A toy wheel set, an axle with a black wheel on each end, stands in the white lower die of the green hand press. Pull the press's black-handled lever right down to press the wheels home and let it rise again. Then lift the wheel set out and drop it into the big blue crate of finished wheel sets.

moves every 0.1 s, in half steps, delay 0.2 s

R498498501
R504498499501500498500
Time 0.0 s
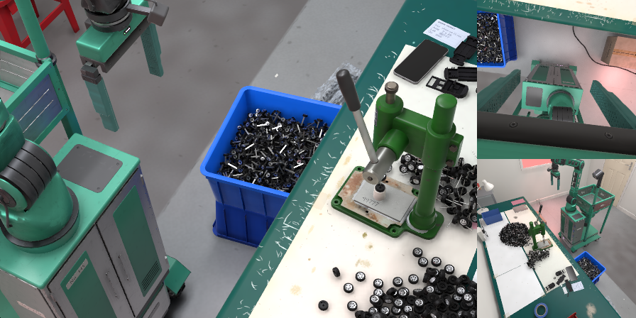C551 R436716463500600500452500412128e340675495

R514498495499500496494
R529500491498500493500
R546498490495500488488
R565498482494500484500
R581496476493500479494
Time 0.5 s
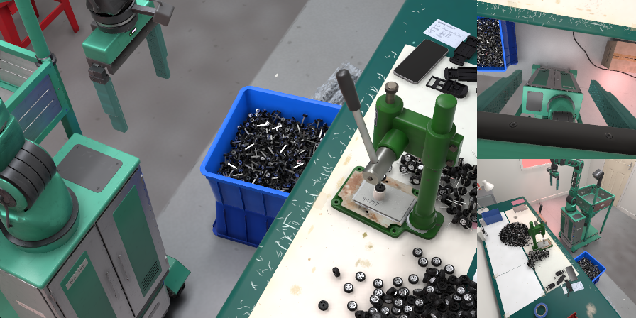C551 R441716461504600499452501412116e341675494

R596498474494500476500
R602496476493500473493
R607496479491500473500
R610494484489502472492
R612492493487502472500
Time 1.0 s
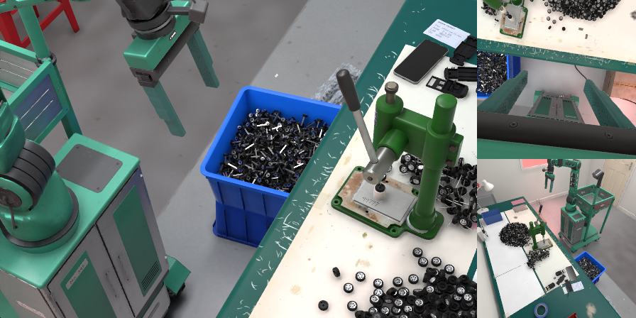C551 R465716455523597493453505412103e350674488

R610494501487502472489
R609492511485502471500
R609492519483504473471
R601492532482506474500
R600492544482506474475
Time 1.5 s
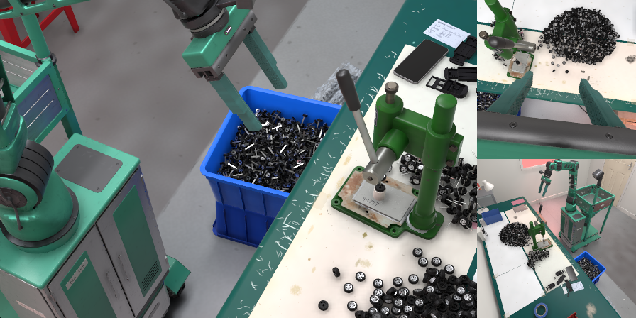C551 R495715454545587482452507412070e361674486

R588490551482506476500
R577492558482506481485
R560492555483506485500
R546494554487506488494
R530494541490506491500
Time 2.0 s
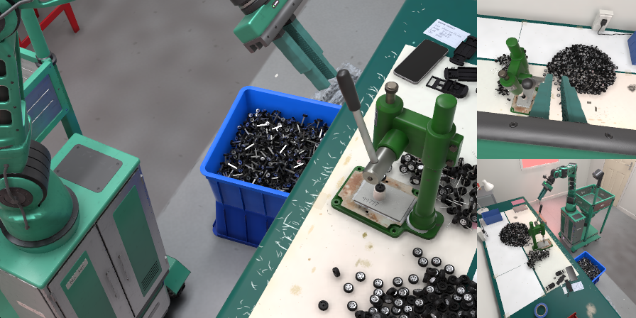C551 R521714467560572465448502415016e379677491

R517496529493504494500
R508496517
R502496507499500498500
hold
R497498503
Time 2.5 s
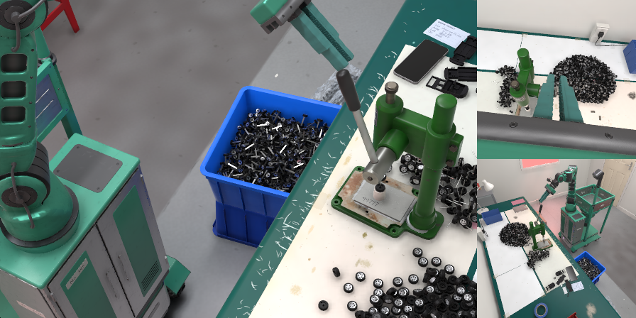C551 R526713474562567460446500416009e384678494

hold
hold
hold
R495494503
hold
hold
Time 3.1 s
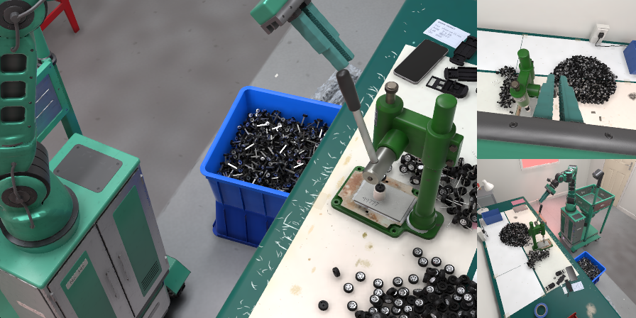C551 R526713474563567460446500416009e384678494

hold
R504504499
R514512495498502499500
R525522492
R529528491499502498500
R520536495
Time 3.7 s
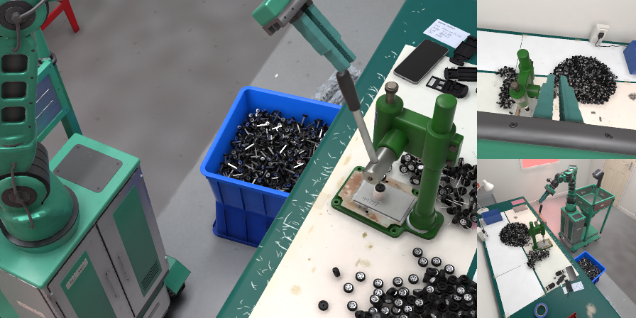C551 R527714473562567459445500416009e385679495

R502540507500502500500
R478538519
R461534529
R451538534501500502500
R446542539503500503500
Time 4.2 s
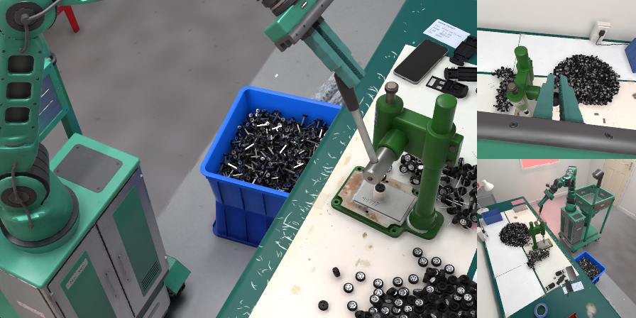C551 R530724473562566458444500417010e387679494

R439550542503500505500
R434560544503500505500
R439570542503500505500
R443576541503500505500
R451582534505500505500
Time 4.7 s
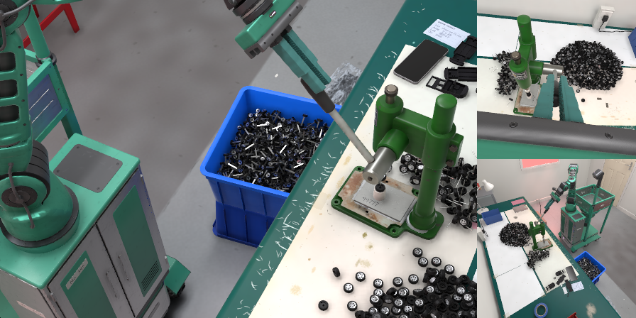C551 R516737483560568459444500417010e376676494

R459582528505500505500
R470572521503500505500
R479560515503500505500
R487546511
R492534508501500502500
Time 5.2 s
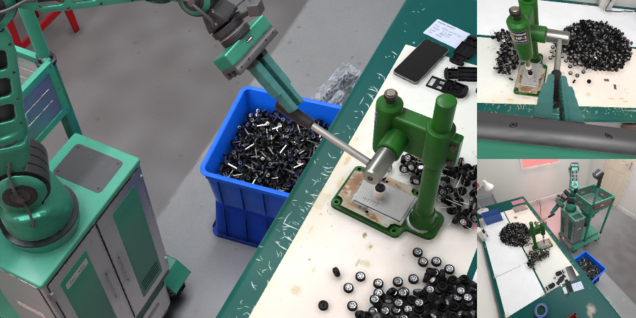C551 R504758491558571461444500417010e372675494

R495524505
R495520503
hold
R497514503
hold
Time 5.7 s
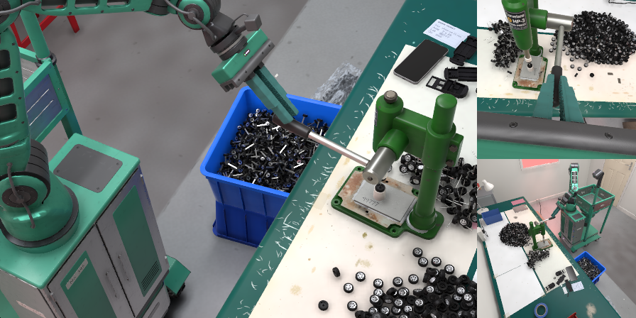C551 R502766492558572461444501417010e373676494

hold
R499504502
R500490500
R505466497
R512440493498500499500
R520422487497500497500
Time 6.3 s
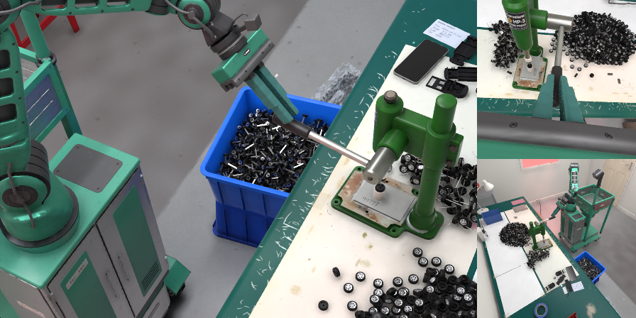C551 R502765492557572461444500417010e373676494

R528414481497500495500
R538410475497500495500
R546414469497500495500
R553422465497500495500
R558428460497500495500
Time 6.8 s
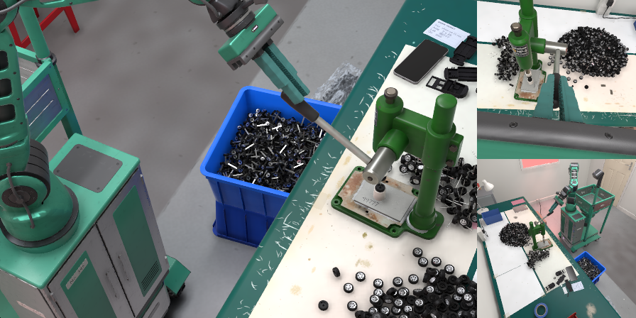C551 R509746488559570460444500417010e373676493

R565434458497500495500
R563444457497500495500
R558454462497500495500
R551462466497500495500
R535474476
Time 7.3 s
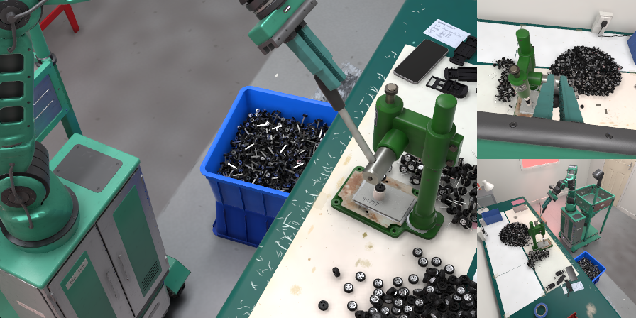C551 R525728477561568459444500417010e383678494

R521482485
R510490494499500498500
hold
hold
R498496501
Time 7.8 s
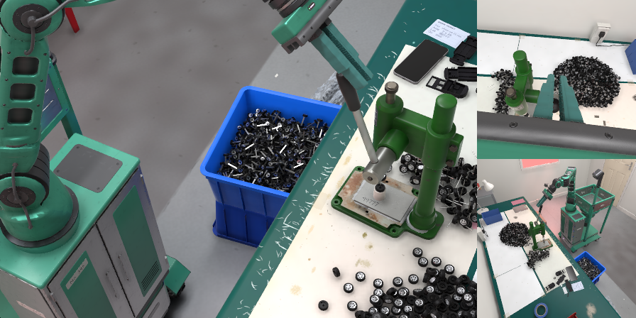C551 R534722470562566458444500417009e391680494

R499496504
R501494513
R503494526499500498500
R504494545497500497500
R506500562495500495505
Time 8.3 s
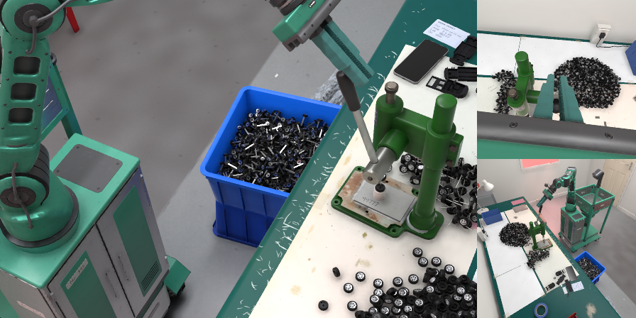C551 R535721472563565458444500417009e391681495

R500526568495500495500
R489554565496500493510
R481574563496500493500
R477580556496500493506
R478586552495500495500
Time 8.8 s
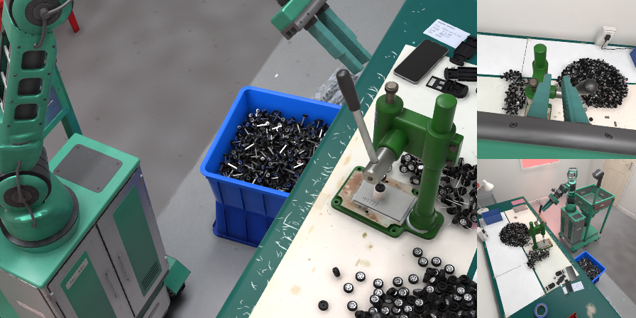C551 R535729488566560455444500417019e393681499

R479590548495500495505
R484592543495500495500
R490594537495500495505
R495600528495500495500
R499598518498500493504
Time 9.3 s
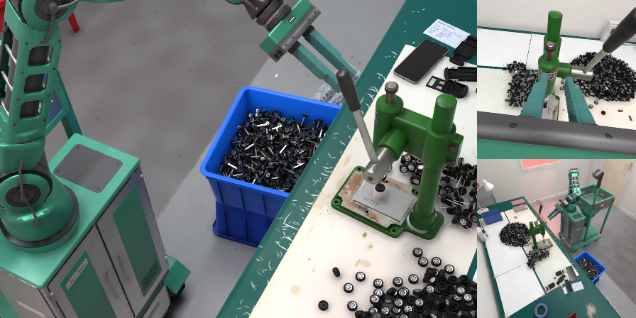C551 R530754501570554453444500417036e394682504

R507600512498500493500
R511602505495500495504
R515604498495500495500
R519598493497500495504
R522598489497500495500
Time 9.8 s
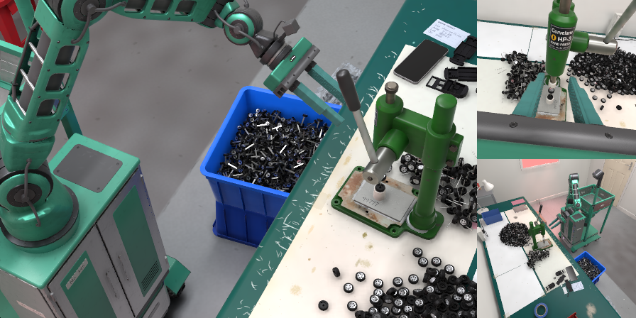C551 R532782504573548451444500417043e406689510

R520592489497500495503
R517584490497500497500
R512566493497500497500
R507546496
R505528497499500498500
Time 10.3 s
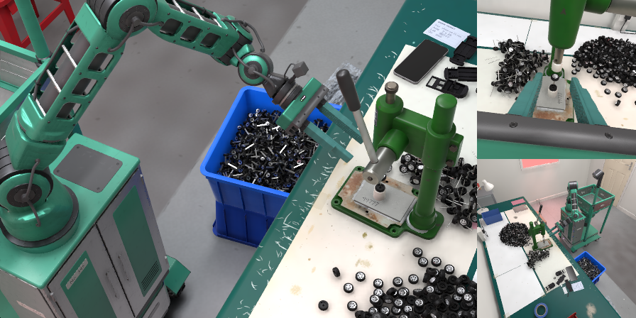C551 R538807501574543449444500417050e423703517

R501512498
hold
hold
hold
R505500497
R512506493
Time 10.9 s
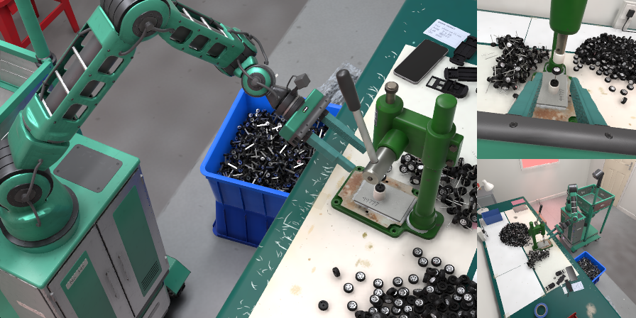C551 R539812500575542449444500417050e428708519

R521512485
R527514483500498500495
R535518476
R538520475500500500490
R536520474
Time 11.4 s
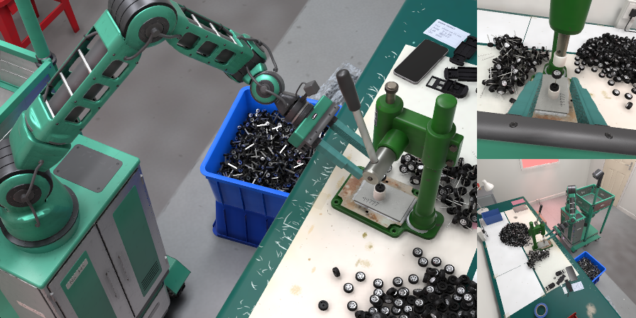C551 R545815496575542449444500417050e431710518

R530514479500500500488
R523512483
R515508490
hold
hold
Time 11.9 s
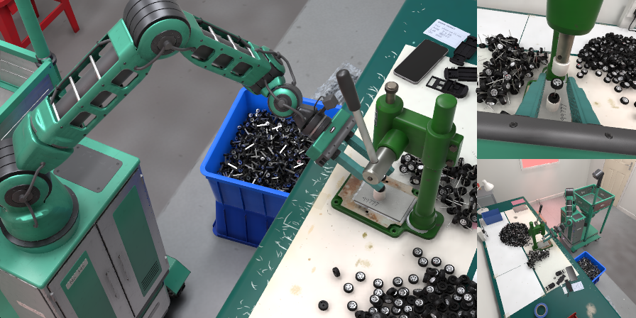C551 R554821490575542449444500417038e438716515

R498498501501500498479
hold
hold
hold
R498498501499500502495
hold
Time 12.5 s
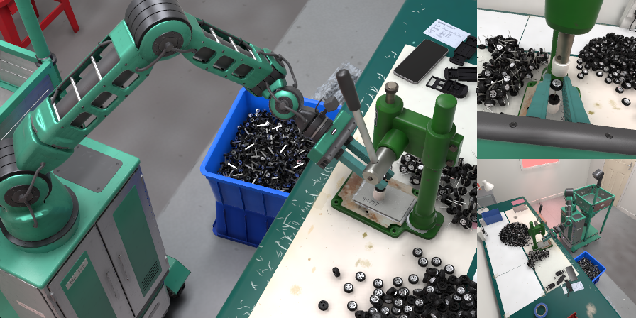C551 R554821490575542449444500417021e438717515

hold
R498490501500500500490
R497484503
R487484509
R474488518
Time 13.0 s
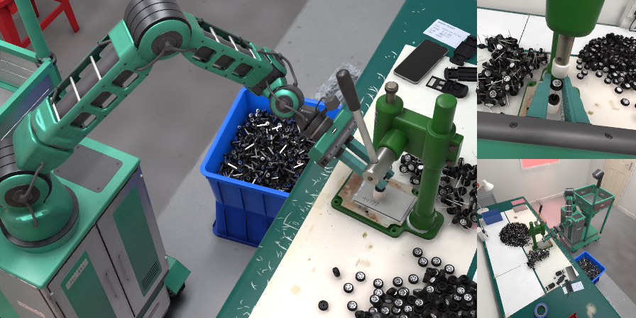C551 R554820490575542449444500417020e438716515

R462488525
R454492531
R443492541
R435490551500500500500
R432492569503498505500
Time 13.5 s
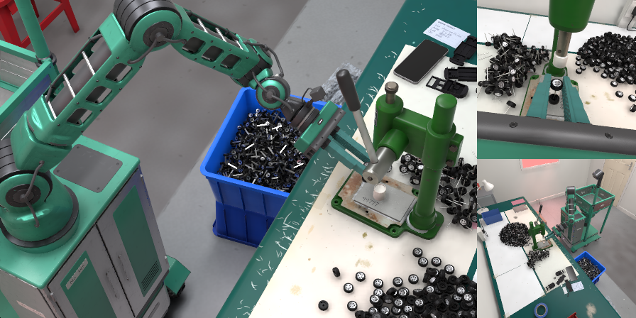C551 R545817496575543449444500417020e434712517

R438500583506496510500
R443502596507494512500
R451508599507494514500
R451508605508492517500
R453510603510492517500
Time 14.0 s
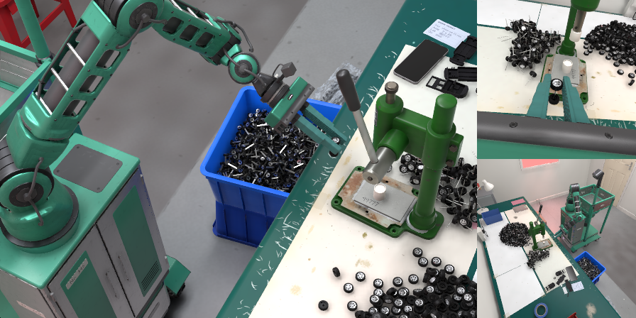C551 R529817517574550454447500415020e425707524

R454510601510492517500
R454510600508492517500
R454514601508492517500
R456524600508492517500
R459536597508492517500
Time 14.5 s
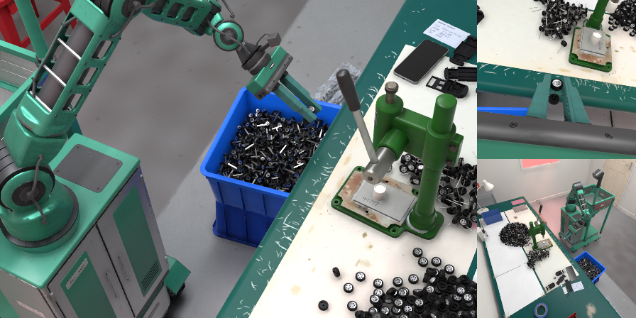C551 R516821547567565465454499411020e418705531

R462546595508490517500
R466556588508490515500
R469568583508490515500
R476578572507490514500
R482584566505490514500
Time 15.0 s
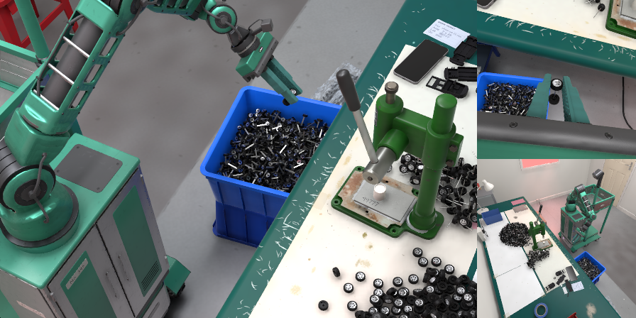C551 R506835572559577475462499407020e421712539

R484590558505490512500
R488594551506492510500
R493598542504492509500
R496598536504492509500
R497600532504492509500
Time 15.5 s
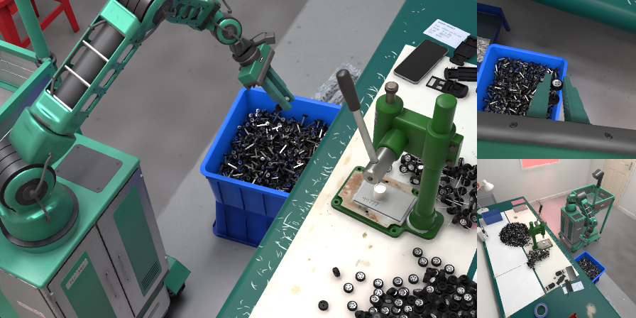C551 R503860587552584482470498405020e429728548

R500604531502492509500
R500602529502490507500
R500604529504492507500
R498602531504492507500
R498602531502492507500
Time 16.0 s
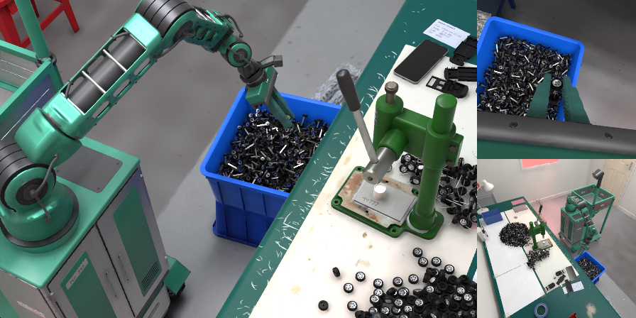C551 R503885594547588487476498403020e435744554

R500602529502492507500
R500602529504492507500
R498600529504492509500
R498600529502492507500
R499596527502492507500
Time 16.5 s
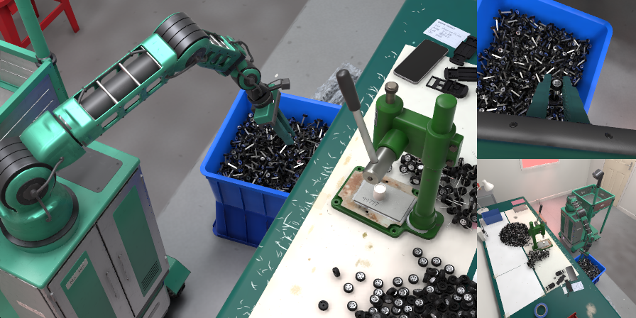C551 R503917603539592492484499401020e440772560

R499592527504492507500
R500578523503494505500
R499560518501496502500
R498542514501496502500
R500526508
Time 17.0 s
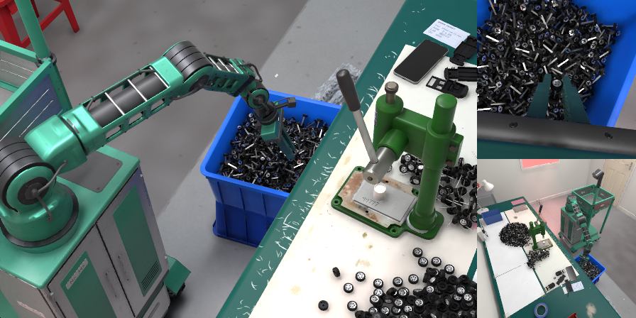C551 R503940609534594496490499401020e438796564

R499512504502498501500
hold
hold
hold
hold
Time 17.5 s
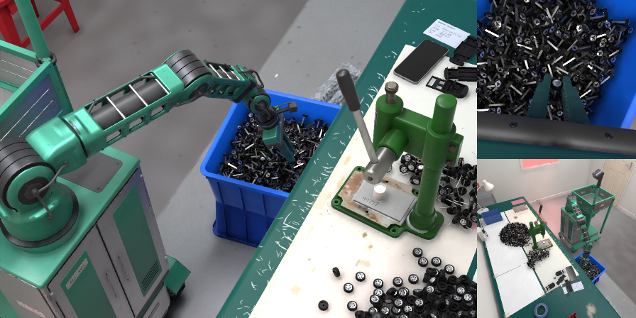C551 R503943610534594497491500400020e438799563

hold
hold
R499500498
hold
hold
R500498500
hold
R498498499500500500537
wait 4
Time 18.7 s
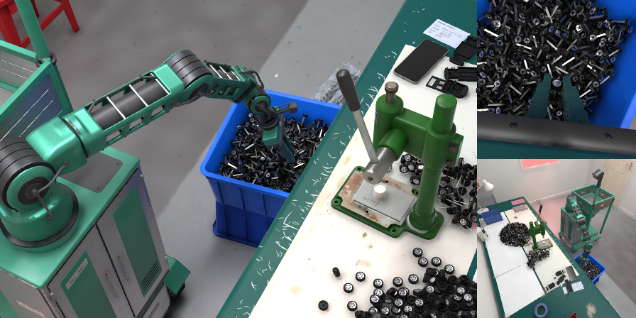C551 R503944610534594497491500400020e438799563

hold
R498492501500500500507
R498482501
R495464503500500500516
R493446504
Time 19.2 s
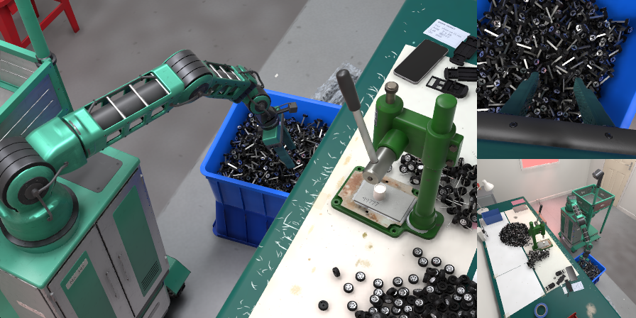C551 R503943610534594497491500400064e438799563

R488430505500500500524
R486414507
R486414507498502501517
R488424507
R488440505500500500506
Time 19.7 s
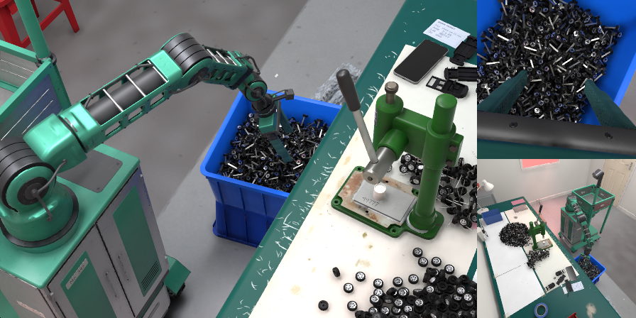C551 R501928611534594498491501400104e439783562

R493458504
R496476501
R496490501
R498498499
hold
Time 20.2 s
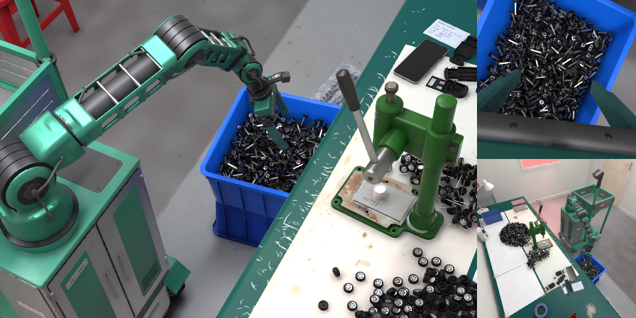C551 R499914612534594497491501400128e438770562

hold
hold
hold
hold
hold
hold
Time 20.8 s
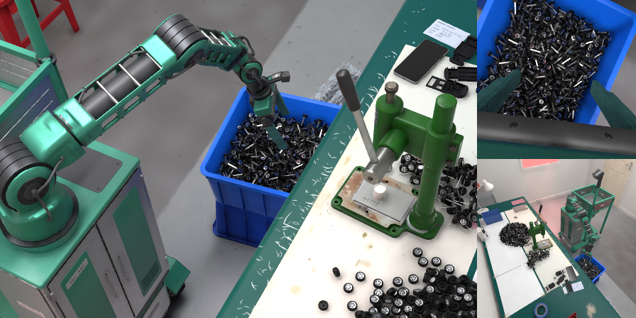C551 R499913612534594497491500400128e438770562

hold
hold
hold
hold
hold
hold
